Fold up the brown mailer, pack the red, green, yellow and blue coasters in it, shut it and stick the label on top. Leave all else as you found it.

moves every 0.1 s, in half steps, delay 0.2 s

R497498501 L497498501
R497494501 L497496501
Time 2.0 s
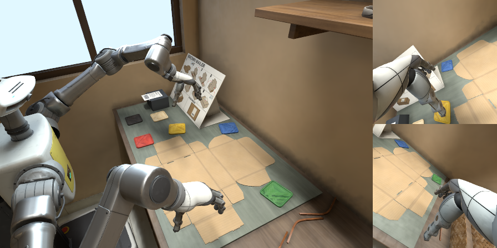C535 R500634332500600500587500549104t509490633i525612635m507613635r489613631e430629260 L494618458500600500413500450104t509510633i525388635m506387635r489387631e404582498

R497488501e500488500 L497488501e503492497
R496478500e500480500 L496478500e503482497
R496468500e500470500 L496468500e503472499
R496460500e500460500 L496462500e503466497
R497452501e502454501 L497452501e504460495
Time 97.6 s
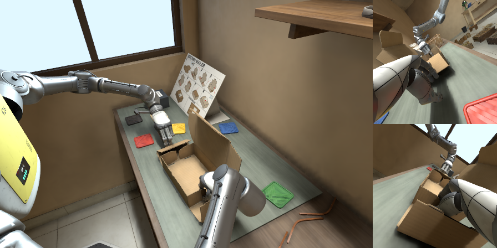C535 R507663367480596521457472586000t518548633i518560635m507548568r489547559e487611263 L467662440518593467455537581039t514479634i525422635m507425634r489457571e367602487

Rt504530484 Lm500485504
Rt504530484 L504508489i501494500m500485503
Rt504530484 Lm500486503
Rt504530484 Lm500486503
Rt504530484 L504510489503500503500
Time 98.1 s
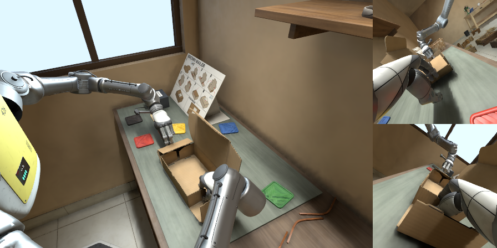C535 R507663367480596521457472586000t518548633i518560635m507548568r489547559e487611263 L469659438521591463456542579044t514479634i526418636m507420634r489457571e367603487

Rt504530484 Li500499500
Rt504530484 Li500500501m500489504
Rt504530484 Li500501501
Rt504530484 Li499502500m500490504
Rt504530484 Li499503499
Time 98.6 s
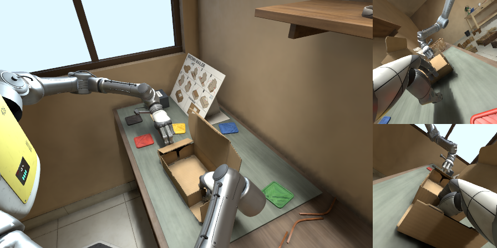C535 R507663367480596521457472586000t518548633i518560635m507548568r489547559e487611263 L469659438521590463456543579046t514479634i526416636m507418635r489457571e367603487

Rt504530484 L504512489m500490503
Rt504530484 L509506482
Rt504530484 L515500472
Rt504530484 L523496457501502503500
Rt504530484 L525488452496502500500m499495501
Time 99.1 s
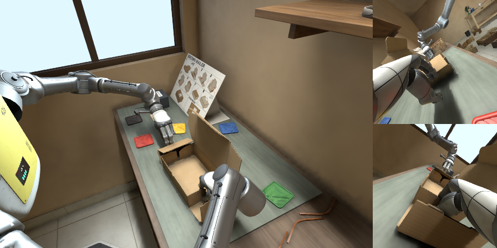C535 R507663367480596521457472586000t518548633i518560635m507548568r489547559e487611263 L469658437521590463456543579044t514479634i525420635m507419636r489457571e367603487

Rt504530484 L517482466491500496500m499502499
Rt504530484 L508476484486500492500m500504499
Rt504530484 L506476490482500491500m500505498
Rt504530484 L508480484484500492500m500505499
Rt504530484 L514488473490500494500m500503499
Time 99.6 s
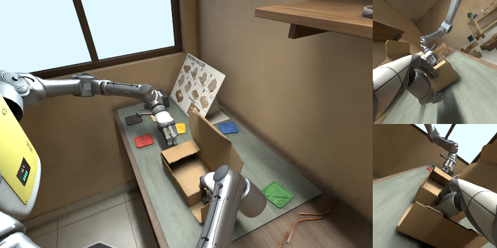C535 R508663367480596521457472586000t518548633i518560635m507548568r489547559e487611263 L474654429524586455458551575047t514479634i525420635m506413637r489457571e370606485

Rt504530484 L520494465m500502499
Rt504530484 L522496459504500501500e531492497
Rt504530484 L523496457509500505500e538478502
Rt504530484 L524504454514500508500i501493502m501492503e547474501
Rt504531484 L522512455518500509500i501492502m501490503e549472500
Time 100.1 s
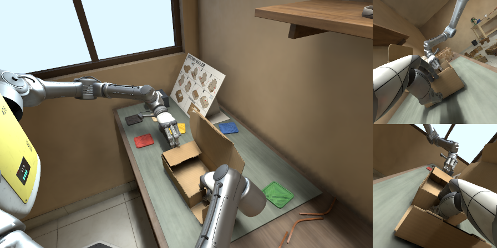C535 R508663367479596521457472586000t518547633i518560635m507548568r489547559e487611263 L478651422527583451459556572038t514479634i525425634m506426633r489457571e373609483

Rt504531484 L513510466512500507500i501490502m501489503
Rt504532484i505469483 Li502488502m501486503
Rt504532483 L501504487502502501500i502486502m502484504
Rt504532483 Li503484502m502483504
Rt505533483 L501502487i503483502m502483504
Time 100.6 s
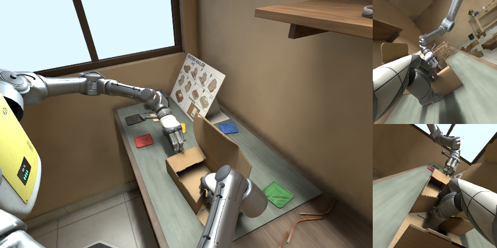C535 R508664366478596519457473586000t518546634i519559635m507548567r489547560e487611264 L481652417523588459456547576037t514479634i524427635m506426633r489457571e380603484

Rt505533483 Li503482501m502482504
Rt505533483 L499504485i502482501m501482504
Rt505533483 L501510485i502482501m501482504
R499508502t505533483 L502514484i502482501m501481504
R503508499t505534483 L501512485i503483501
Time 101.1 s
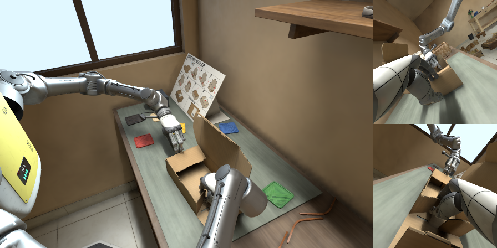C535 R508664366478596519457473586000t518545634i519559635m507548567r489547560e487611264 L481652417523588459457547577040t514479634i525423635m507422634r489457571e380603484

R508508495t505534483i505470484
R512508492t505534483 Li503483501
R514506490t505533483
R512506490t505533483 Lm501488503
R509506493t505534483 Lm500491503
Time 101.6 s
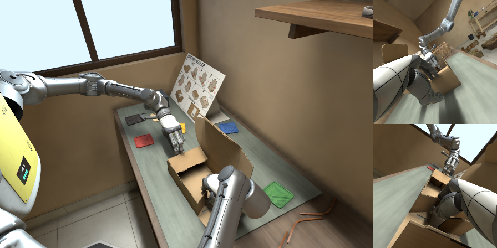C535 R510664365478596519457473586000t518545634i519559635m507548567r489547560e487611264 L481652417524588458457548577047t514479634i526418636m507415635r489457571e380604484

Rt505533483 Li501490500m500493503
Rt505533483 Lm500495502
Rt505533483 Li501492500m500496502
Rt505533483 Lm500497502
Rt505533483 L501508492i501493500m500498502
Rt505533483 L495504502503500503500i501494500m500498501
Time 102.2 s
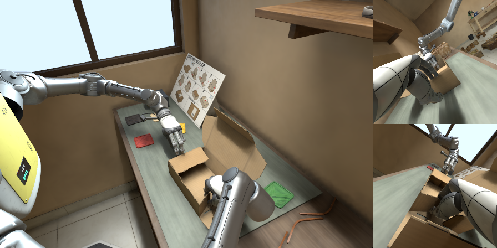C535 R512664364478596519457473586000t518545634i519559635m507548567r489547560e487611263 L481652416524588458457548577049t514479634i526415636m507414637r489457571e380604484

Rt506533483 L488500515m500499501
Rt506533483 L480502529505500504500i500501500m501500500
Rt506533483 L474502541509500505500i499508500m500503500
Rt506533483 L474494541514500508500i498509499m500505498
Rt506533482 L479482533517500511500i499508499
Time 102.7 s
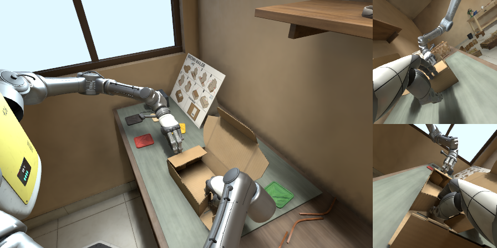C535 R512664363478596520457472586000t518546634i518559635m507548567r489547560e487611263 L479652420522589460456546578051t514479634i527411636m507414637r489457571e377603485

Rt506533483 L492462516521500512500i499503500m500503499e517434517
R496506499t506533483 L501446498525500514500i500501500m500501499
Rt506533483 L512434481527500514500
L522432465527500514500
L534434451525500514500
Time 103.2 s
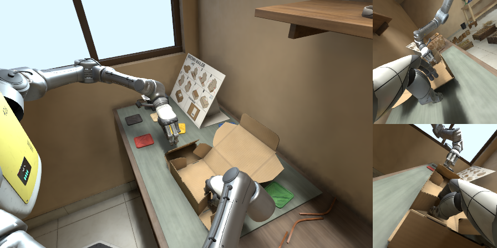C535 R512664364478596520457472586000t518546633i518559635m507548567r489547560e487611263 L475644426513597477452526584044t514479634i525420635m507419635r489457571e378589489

L539440442523500513500
L544444435523500513500
L543448439521500512500
L526466461514500508500
hold
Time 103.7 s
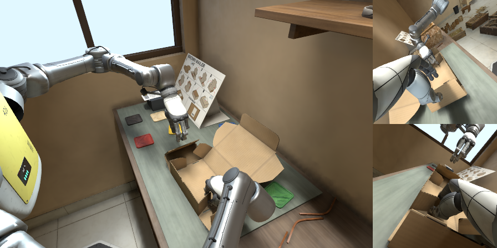C535 R512664364478596520457472586000t518546633i518559635m507548567r489547560e487611263 L485629413500600499451501587044t514479634i525420635m507419635r489457571e398575484

hold
hold
R496506500
hold
L499500497
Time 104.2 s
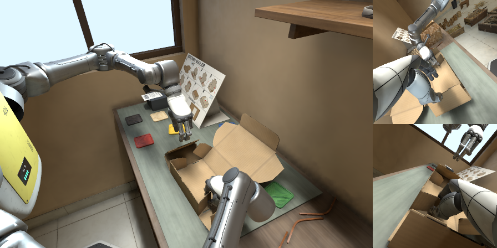C535 R512664364478596520457472586000t518546633i518559635m507548567r489547560e487611263 L487626410497600503451496587044t514479634i525420635m507419635r489457571e406572481

hold
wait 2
Lt500501500i500498501m500501500
Lt499507501i499490502m499510496
Lt497518502i495482502m498526478
Lt496525500i493475500m499532456
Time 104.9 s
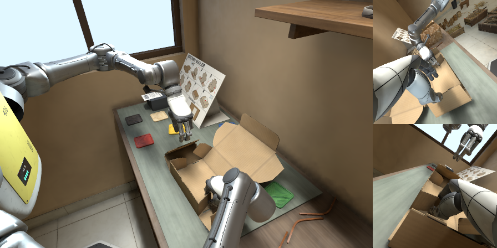C535 R512665363478596520457472586000t518546633i518559635m507548567r489547560e487611263 L487626410497600503451496587044t514479634i526419635m507419635r489457571e406572481

Lt497523497i494478497m501522456
Lt498514497i495487497m501507474
Lm501500488
Lm501500494
hold
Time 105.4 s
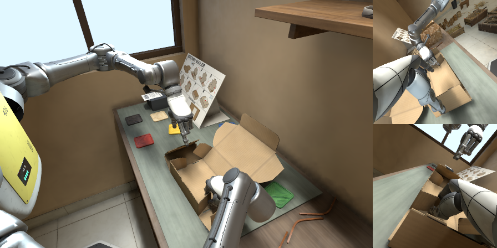C535 R512665363478596520457472586000t518546633i518559635m507548567r489547560e487611263 L487626410497600503451496587071t509508634i518389635m506453586r489457571e406572481

hold
Lt500497501i500503501
L503502497503500499500t501494501i500507501
L509506493505500498500t501491501i500510501
L512508492506500496500t502490500i500511500
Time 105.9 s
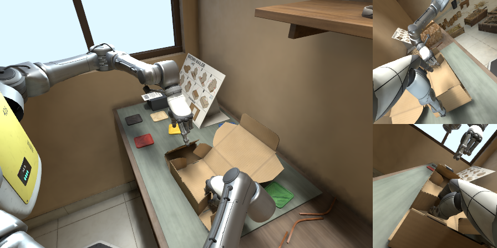C535 R512664363478596520457472586000t518546633i518559635m507548567r489547560e487611263 L487626410498600503451496587071t509509633i516390635m507453581r489457571e406572481

L512506492506500496500t502490500i500510500e517498489
L511506494508500497500t502491500i500510500e517496489
L511508494507500498500t502491500i500511500e520502486
L512508492505500498500t502490500i500511500e518506487
L512508492506500496500t502490500i500511500e518504487
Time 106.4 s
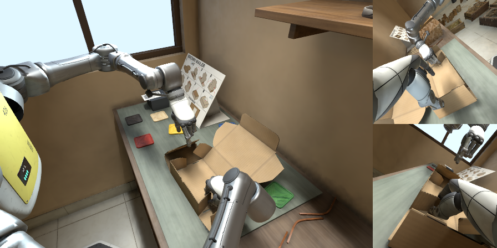C535 R512665363478596520457472586000t518546633i518559635m507548567r489547560e487611263 L491628408500600509451492587047t511494634i516407636m507453581r489457571e410571478

L512508492506500496500t502490500i500511500
L509508493505498498500t502491500i500511500
L511506494508498497500t501492500i500506500
L511506494508500497500t501493500i500506500
Rt506533482 L512508492506500496500t500499500i500502500
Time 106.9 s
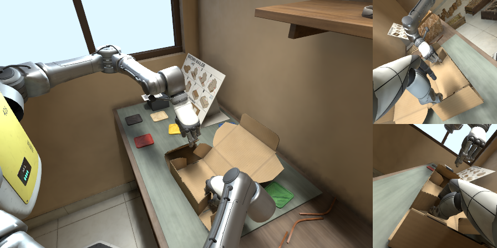C535 R512665363478596520457472586000t518546633i518559635m507548567r489547560e487611263 L494631406502599514450488586024t514479634i516424636m507453580r489457571e414572476

L512508492506500496500t500494499i501512498m500500499r500500499
L512508492505500498500t500499500i500501500m499500500r499500500
L512508492505500498500t501497500r500500501
L511508494506500496500t500494499i500503499m500500499r500500499
L510506495506500496500t500498500i499498500m500499500r501500500
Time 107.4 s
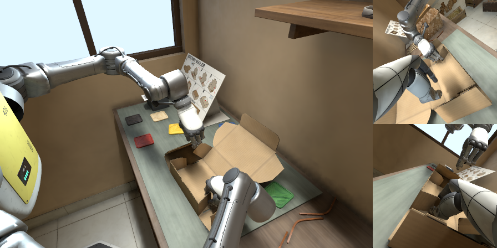C535 R512665363478596520457472586000t518546633i518559635m507548567r489547560e487611263 L498633404504598520449485585014t515473634i517432635m507453580r489457571e418573472

L506504496m501500500
Lt500501501m500500501r500500501
hold
Li500499500
hold
hold
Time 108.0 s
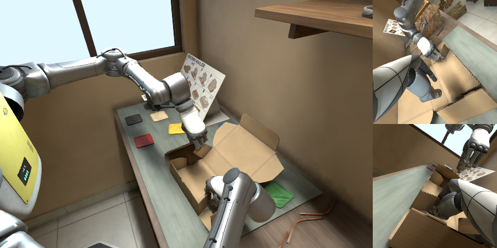C535 R512665363478596520457472586000t518547633i518559635m507548567r489547560e487611263 L501634403506597523449483584013t515470634i516429635m507453581r489457572e420574470

L497498503
L497498503502500501500
hold
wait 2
L498526506503500499500
L499554508505502498500
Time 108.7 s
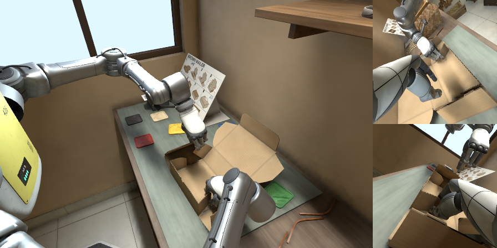C535 R512665363478596520457472586000t518547633i518559635m507548567r489547560e487611263 L501634403506597524449482584013t515470634i516429635m507453581r489457572e420574470

L498562512505502498500
L494552517505502498500
L489540524
L486526531
L487514534
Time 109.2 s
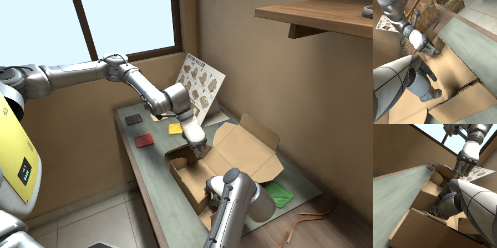C535 R512665363478596520457472586000t518547633i518559635m507548567r489547560e487611263 L500646406507596528450479584013t515470634i516429635m507453581r489457572e419580470

L493508536
L503508531
L512508526
L510504514
hold
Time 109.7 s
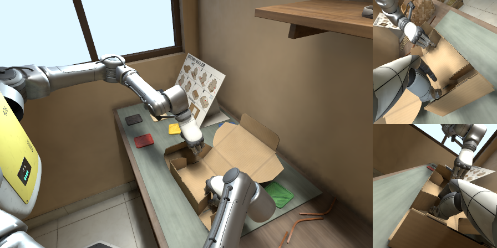C535 R512665363478596520457472586000t518547633i518559635m507548567r489547560e487611263 L499650414507596528450479584013t515470634i516429635m507453581r489457572e415582473

hold
hold
L505506504t501496500i500503500e508496495
L512510507t501495500i500505500e512502490
L517512511t501495500e513508488
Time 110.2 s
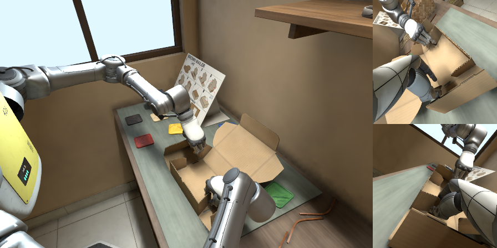C535 R512665363478596520457472586000t518547633i518559635m507548567r489547560e487611263 L501651416507596528450479584013t515470634i516429635m507453581r489457572e415582473

L516512508500502500500t501495500i501505500e511506489
L509508505t501496500i501505500
L501500503501500498500t501496500i501505500
Lt501496500i500505500
L497500501t501496500i500505500
